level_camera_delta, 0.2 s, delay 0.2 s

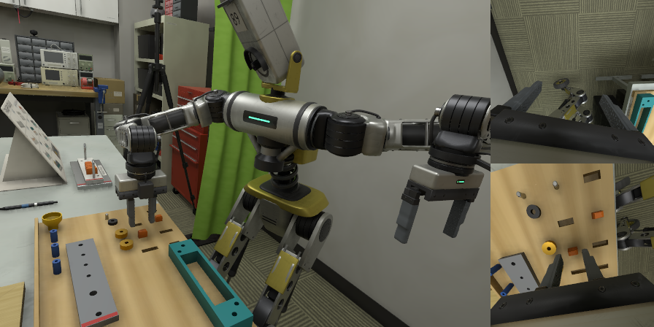R -222 377 646, 0 100 1, 83 -1 56, 37. L 354 235 453, 0 100 0, -95 0 -32, 110. Base. Camera 441, 3 30 95, 99 -11 0

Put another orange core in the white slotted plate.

R502507498499500500500 L500500500 B500500500
